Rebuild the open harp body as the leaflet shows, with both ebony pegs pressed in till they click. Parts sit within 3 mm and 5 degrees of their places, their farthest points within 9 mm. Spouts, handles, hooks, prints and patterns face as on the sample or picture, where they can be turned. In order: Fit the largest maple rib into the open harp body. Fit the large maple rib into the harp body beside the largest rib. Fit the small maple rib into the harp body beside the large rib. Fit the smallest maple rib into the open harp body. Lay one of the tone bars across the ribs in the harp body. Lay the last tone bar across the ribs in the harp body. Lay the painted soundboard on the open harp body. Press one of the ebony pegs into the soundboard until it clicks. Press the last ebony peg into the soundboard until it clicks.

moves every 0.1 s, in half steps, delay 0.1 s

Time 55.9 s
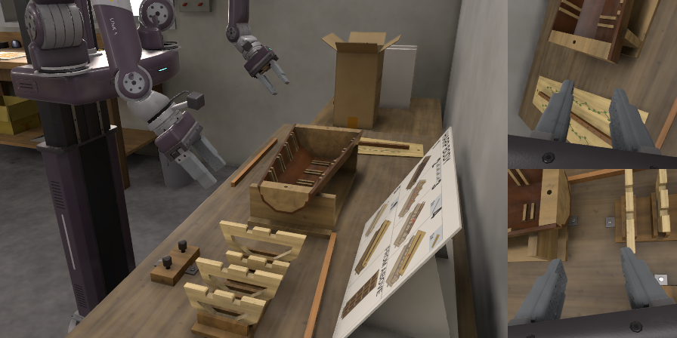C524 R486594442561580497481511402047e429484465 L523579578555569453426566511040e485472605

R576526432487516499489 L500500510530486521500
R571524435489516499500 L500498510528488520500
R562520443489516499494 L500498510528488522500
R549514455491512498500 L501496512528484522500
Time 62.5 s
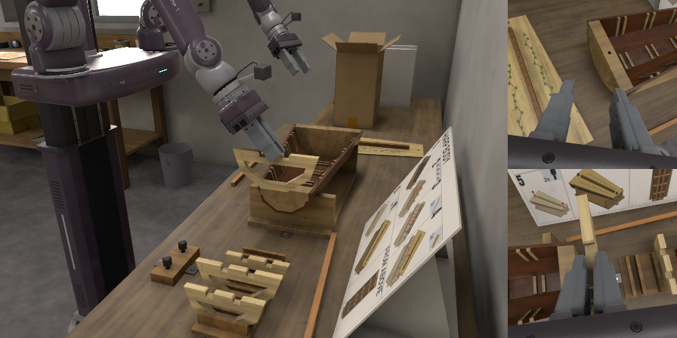C524 R516582443558578478465500406010e441485478 L539569585546570445423500436040e474472606

R536498604
R538498604
R537498602
R538500604502498500500
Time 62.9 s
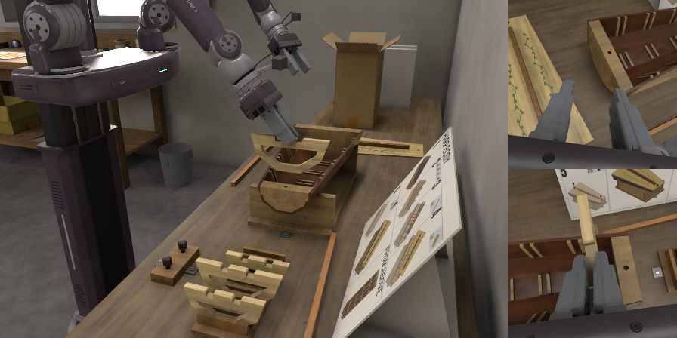C524 R524582465558578478465499406010e440491492 L539569585546570445423500436040e474472606

R536498602
R536498602
R536498602
R537498602
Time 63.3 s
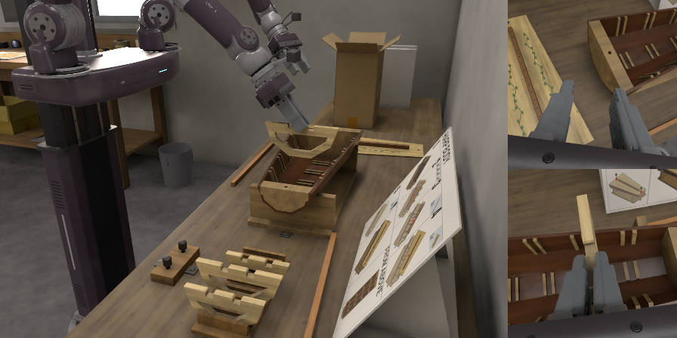C524 R533582487558578478466500406010e443496503 L539569585546570445423500436040e474472606

R537498602
R536498602
R536498602
R537502600
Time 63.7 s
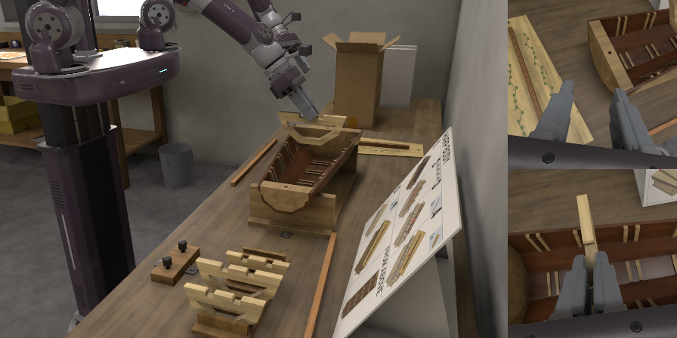C524 R541582509558578478466499406010e448501514 L539569585546570445423500436040e474472606

R533522591
R526542574
R516558550 L498498499
R508564525
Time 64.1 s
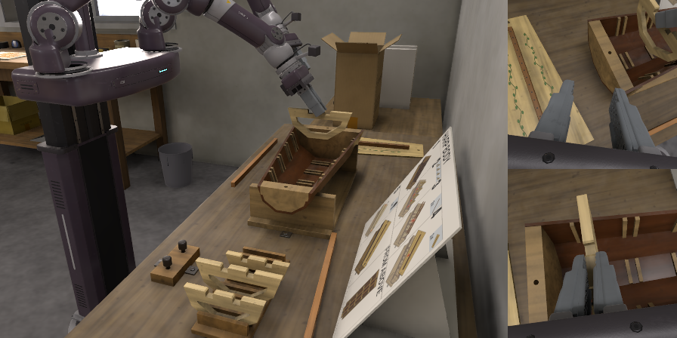C524 R549587528558578478466499406010e455511524 L539569585546570445423500436040e474472606

R502558508
R498544499500500500500
R497524497
hold
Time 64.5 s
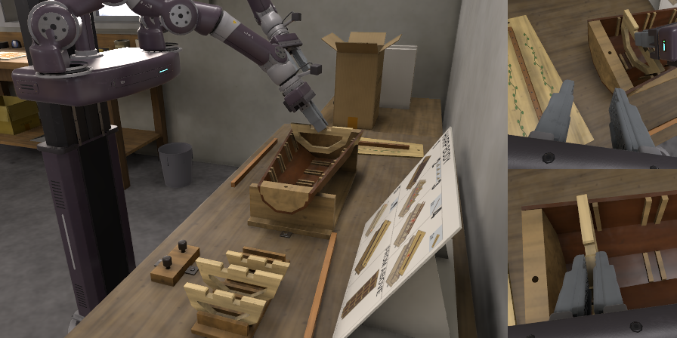C524 R550599531558578478466499406010e457521526 L539569585546570445423500436040e474472605

hold
hold
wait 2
R495496495
hold
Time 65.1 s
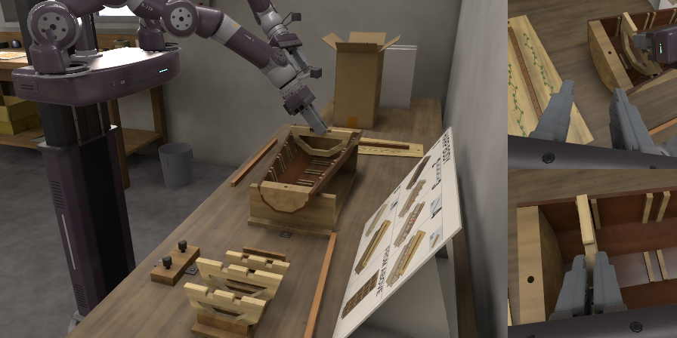C524 R550600531558579478466499406010e457522526 L539569585546570445423500436040e474472606

hold
hold
R498498500
R502502500
R503506497
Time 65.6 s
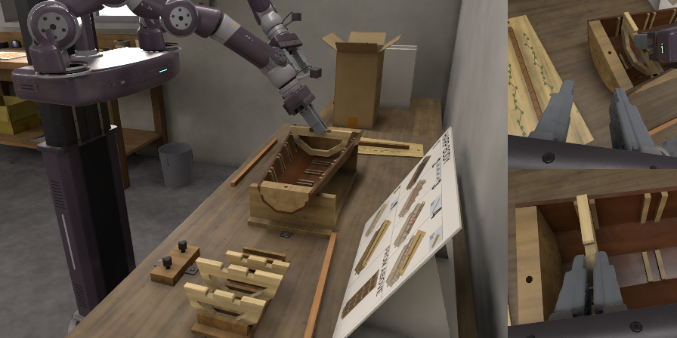C524 R550600531558579478466499406010e457522526 L539569585546570445423500436040e474472606

R501506498500500498500
R500504498
R498506499
R496506499
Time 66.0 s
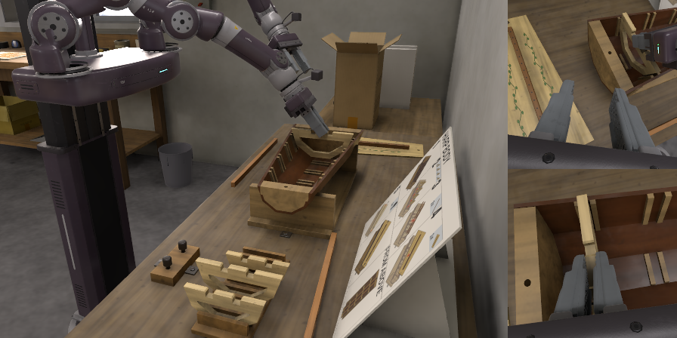C524 R551602531558578478466499406010e458524526 L539569585546570445423500436040e474472606

R495506497
R495504495
R497502497
R498502500
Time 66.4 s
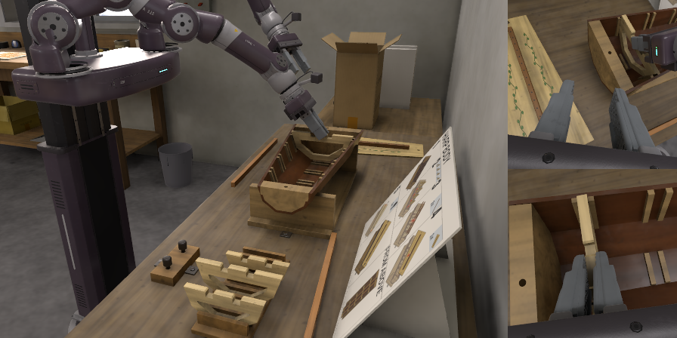C524 R551604530559578478466499406010e458525526 L539569585546570445423500436040e474472606

R498502500
R496502499
R495504497
R496506499
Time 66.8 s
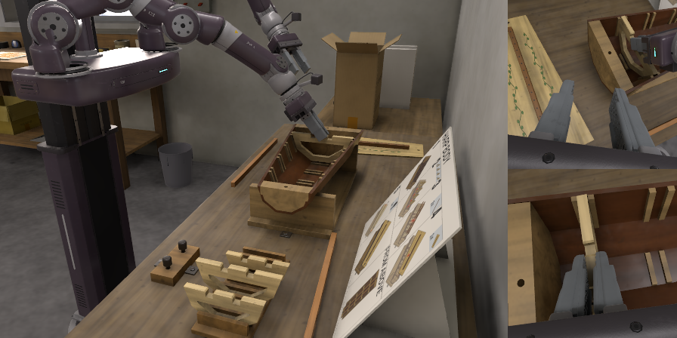C524 R551605530558578478466499406010e458526526 L539569585546570445423500436040e474472606

R498508499
R498508499
R498506499
R496504499500500500520
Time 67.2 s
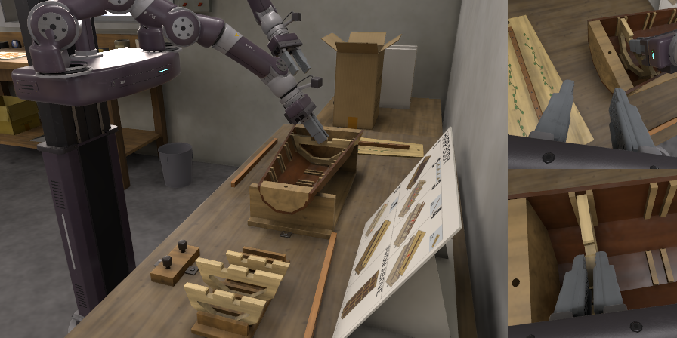C524 R551607530558578478466499406010e458528526 L539569585546570445423500436040e474472606

hold
hold
hold
R498498500
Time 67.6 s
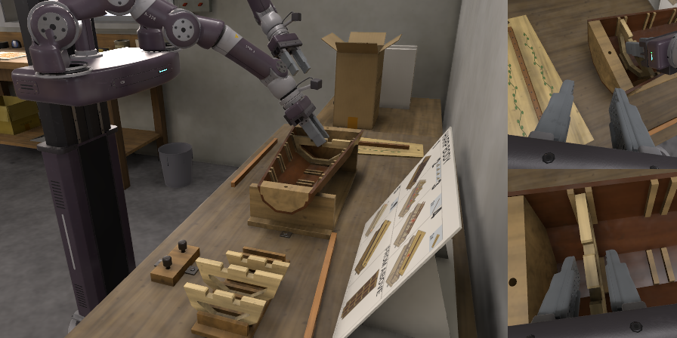C524 R551608530558578478466499406030e458529526 L539569585546570445423500436040e474472606

hold
hold
R498468499
R494440493
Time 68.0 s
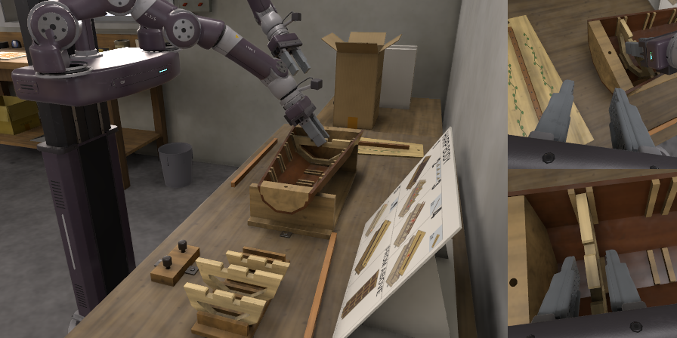C524 R551608531558578478466499406030e458529526 L539569585546570445423500436040e474472606

R486434466
R472452435
R463472408500500500500
R458488395
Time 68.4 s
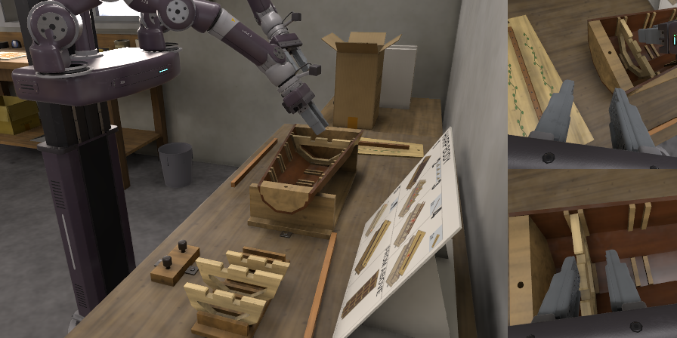C524 R548597524559578478466499406030e456517522 L539569586546570445423500436040e474472606

R454496390500500500500
R454498390
R454498390
R455498392500500498500
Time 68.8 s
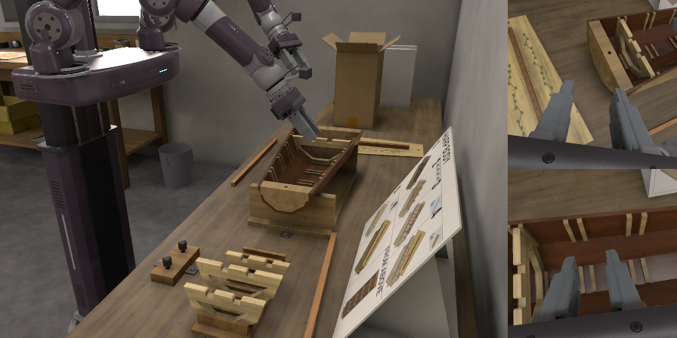C524 R540595502559578479466500406030e450509510 L539569585546570445423500436040e474472606

R454498390
R457496391
R457498391498502500500
R456498389
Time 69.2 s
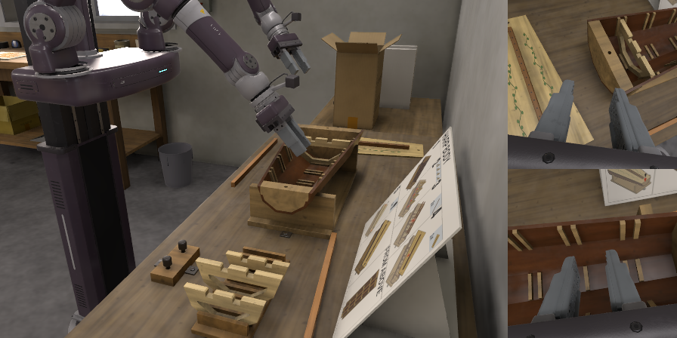C524 R531595480560577479467501406030e444505499 L539569585546570445423500436040e474472606

R454498390
R455496392500500498500
R455496392
R457498391
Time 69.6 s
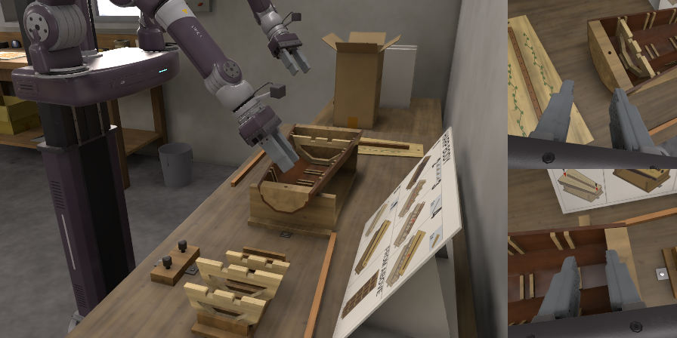C524 R522595457560577479466501406030e440502487 L539569585546570445423500436040e474472606

R455502392
R455506392
R457512391498502499500
R457518393
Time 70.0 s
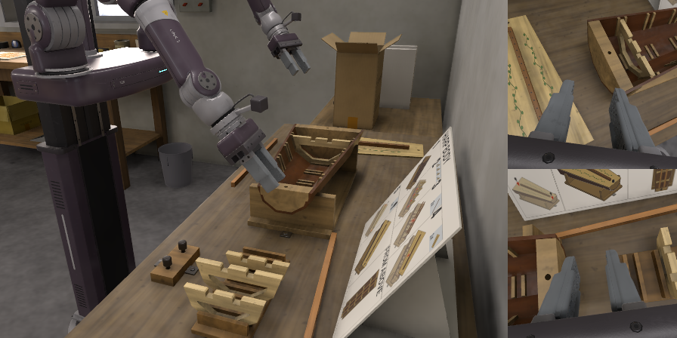C524 R513596434560577479467501406030e438501473 L539569585546570445423500436040e474472606

R456524396
R458526397
R460524403
R463522410
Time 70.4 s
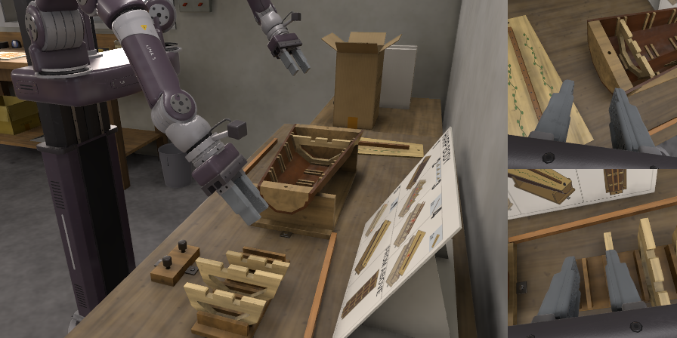C524 R504601412561577479466501406030e436506459 L539569585546570445423500436040e474472606

R470516429
R480512451
R490504476
hold
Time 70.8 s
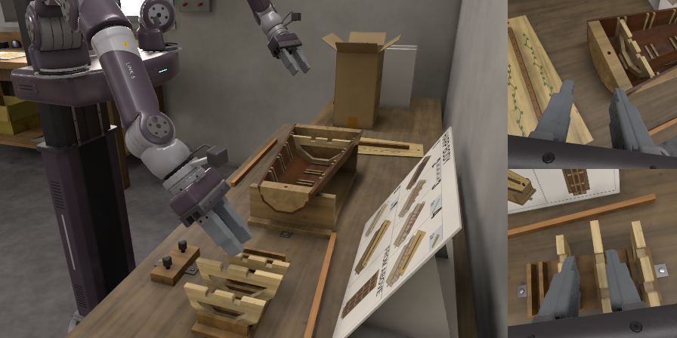C524 R498605397561577479466501406030e433512449 L539569585546570445423500436040e474472606

hold
hold
R499498502500500498500
R498498500
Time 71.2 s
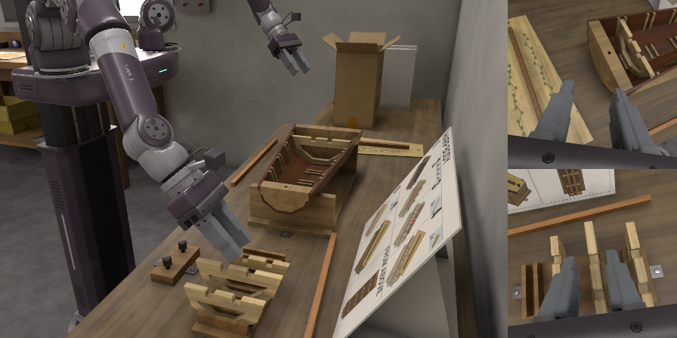C524 R498605396561576478466500406030e433512448 L539569585546570445423500436040e474472606

R498506500
R500522500
R500534500
R500536500
